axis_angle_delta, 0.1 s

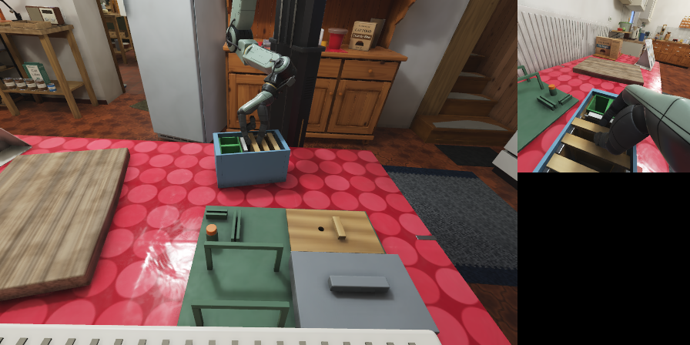R 236 285 139, 16 44 -88, 95 -32 1, 5, tips 20 39 148, 21 72 150, 8 54 76, -14 52 68. Base. Camera 600 904 539, -43 -67 -60, -86 50 5

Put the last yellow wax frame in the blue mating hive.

position: 0.0 0.0 0.0; gripper: 0.6; thumb: 0.0 -0.1 0.0; index: 0.0 0.0 0.0; middle: 0.0 -0.1 0.0; ring: 0.0 0.0 0.0
base: 0.0 0.0 0.0
